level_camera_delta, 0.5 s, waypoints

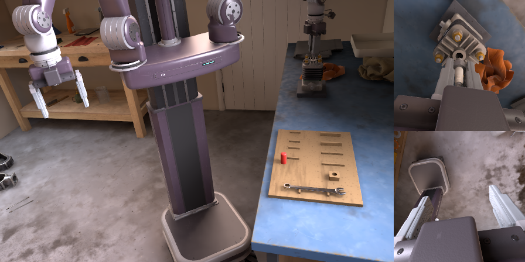R -394 340 764, 0 100 0, -93 0 -37, 94. L 464 500 1428, 0 100 0, -23 1 97, 20. Base. Camera 706, -7 51 86, 99 13 0

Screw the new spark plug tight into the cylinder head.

R500500500500500500500 L499518500500500500481 B500500500
